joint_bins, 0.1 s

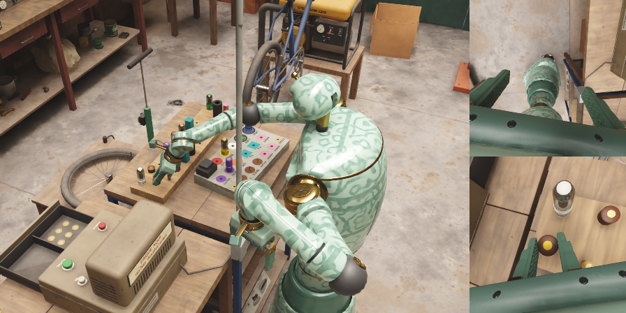R joints 83 6 -84 62 -145 72 20, 658 19 85, 51 20 -84, 36 -93 0, 29. L joints 84 126 -37 131 -118 153 -163, 153 452 334, 0 -1 -100, 90 -43 0, 110. Torso joints 347. Base. Camera -83 1302 1390, 24 -73 -64, -95 -31 0

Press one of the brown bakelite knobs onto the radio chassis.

137 136 115 151 124 138 156 1 128 128 128 128 128 128 128 255 128 128 128 128
